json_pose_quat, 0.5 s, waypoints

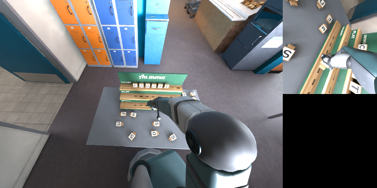R 186 504 132, 56 3 -83, -59 72 -37, 0, tips 52 62 110, 21 42 63, 4 52 120. Base. Head 70 58. Camera -36 238 828, 18 50 -84, 94 -34 0
{"arm": {"position": [0.186, 0.504, 0.132], "rotation": [0.278, -0.365, 0.884, -0.096], "gripper": 0.000, "thumb": [0.052, 0.062, 0.110], "index": [0.021, 0.042, 0.063], "middle": [0.004, 0.052, 0.120]}, "base": [0.000, 0.000, 0.000], "head": [1.220, 1.005]}

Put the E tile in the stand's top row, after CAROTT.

{"arm": {"position": [0.263, 0.527, 0.175], "rotation": [0.216, -0.071, 0.973, 0.025], "thumb": [0.046, 0.065, 0.110], "middle": [0.004, 0.050, 0.119]}, "base": [0.000, 0.000, 0.001], "head": [1.218, 1.005]}
